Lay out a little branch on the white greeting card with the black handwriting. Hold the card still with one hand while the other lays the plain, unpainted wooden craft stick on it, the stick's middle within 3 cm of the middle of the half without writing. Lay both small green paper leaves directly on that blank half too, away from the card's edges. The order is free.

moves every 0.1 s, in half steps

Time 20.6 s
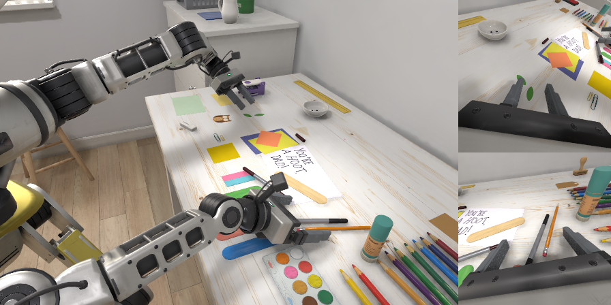C536 R543618356581545537545491411110e439591295 L518612473563559449437500422044e475551436

L506524501
L504532502500502500500
L504534502
L503528501
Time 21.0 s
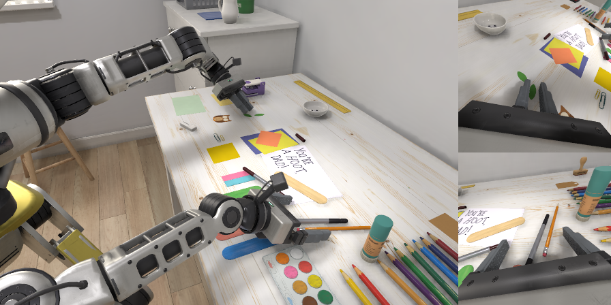C536 R543618356581545537545491411110e439591295 L519618474562558448436500423019e474554438

L500520500
L500516500
L500518500501500502500
L500520500502500503496
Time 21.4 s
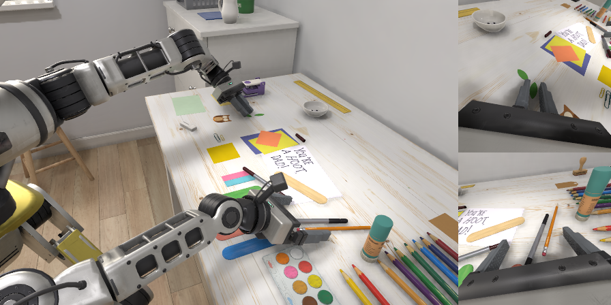C536 R542618356582545536545490411110e439590295 L519620473563558448436500423019e474556439

hold
hold
hold
L500518504
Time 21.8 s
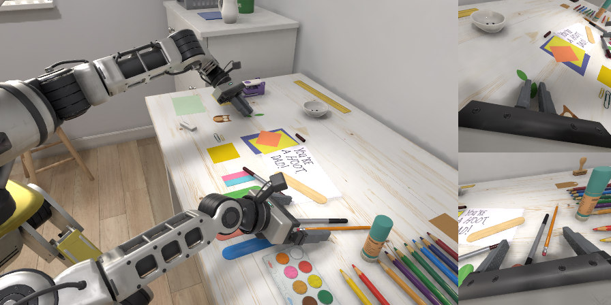C536 R542618356582545536545491411110e439591295 L519620473563557447436500423015e474556439

L500512504
L499502503
L498486501
L500468500501500502500
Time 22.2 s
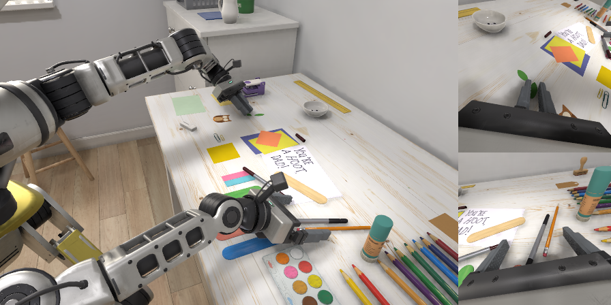C536 R543618356581545537545491411110e439591295 L519618474562559448436500423015e475555438

L500466500
L502478499
L503490501
hold
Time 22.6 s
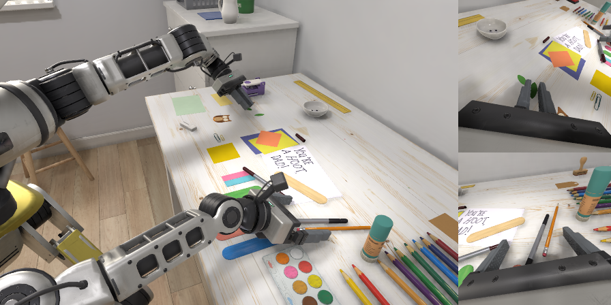C536 R543618356581545537545491411110e439591295 L519613474562559448436500423015e475552436

hold
hold
L504502488500498500500
L510502475
L521498451500494500500e519472459
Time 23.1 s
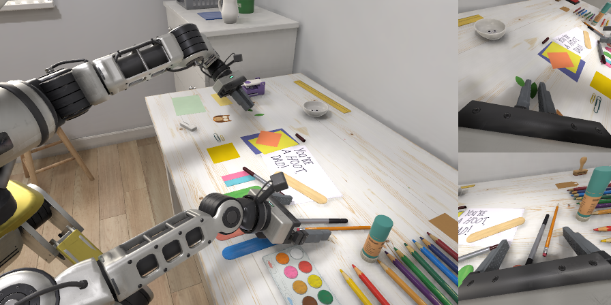C536 R543618356581545536545491411110e439590295 L520613472563559449437500422015e476551434

L530498431500492500500
L537498415500490500500
L539500412500488500500
L541498408500488500500
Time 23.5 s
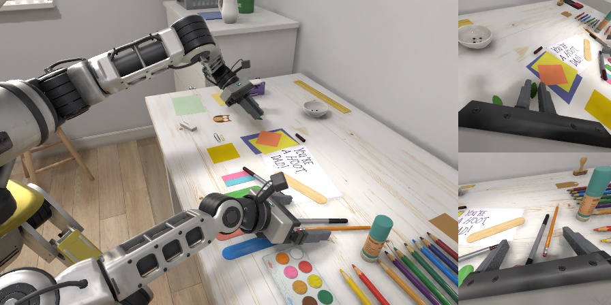C536 R543618356581545536545491411110e439590295 L527613454567558454443500418015e482544418

L540496406500490500500
L540498406498490501500
L540498406498490501500
L540498406500488500500
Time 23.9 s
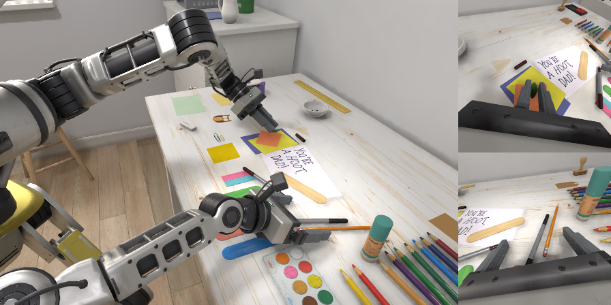C536 R543618356581545536545491411110e439590295 L536612433570558459450500413015e484538399

L540498406500488500500
L541498408500490500500e485480424
L541498408500490500500e480482427
L540496406500488500500
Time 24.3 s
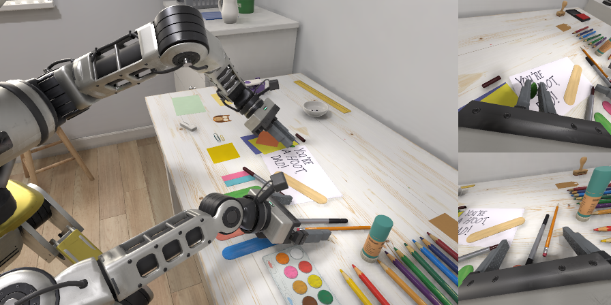C536 R543618356582545536545491411110e439590295 L545612413574558466458500409015e481534382

L538498407500488500500
L541496408500488500500e475508419
L539500409500490500500e474522414
L536508411499490498500
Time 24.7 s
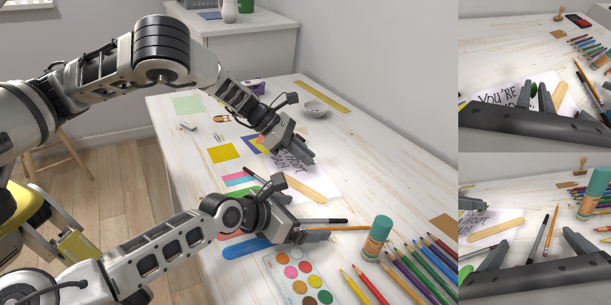C536 R543618356581545536545491411110e439590295 L554611393576558472466500406015e475535364

L532518423499490498500
L521528454
L508536483
L502532499
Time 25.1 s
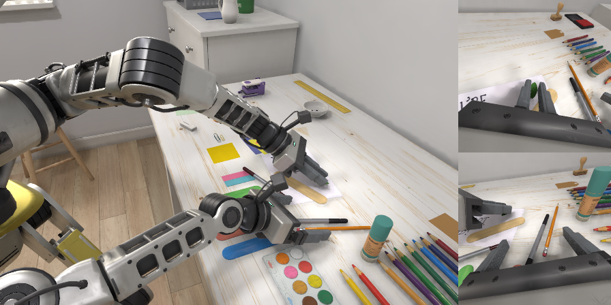C536 R543618356581545536545491411110e439590295 L558617382578558476470500404015e474540357

L500520500500500500500
hold
hold
hold
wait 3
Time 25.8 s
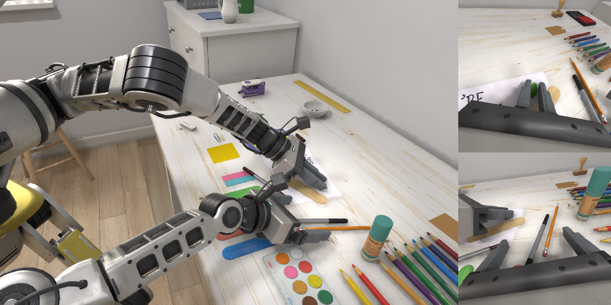C536 R543618356581545537545491411110e439590295 L558619382578558476470500404015e474542357

L499502503
hold
hold
hold
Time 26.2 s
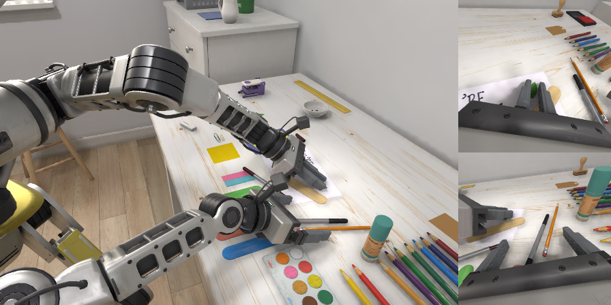C536 R543618356581545537545491411110e439590295 L558619382578558476470500404015e474542357

L502500499500500500506
hold
hold
hold
L500494500
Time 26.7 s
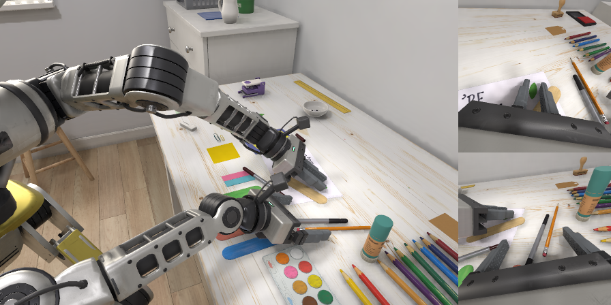C536 R543618356581545537545491411110e439590295 L558619382578558476470500404021e474542357

L500484500
L496468509500498500500
L493452526500496500500
L485456552500494500540
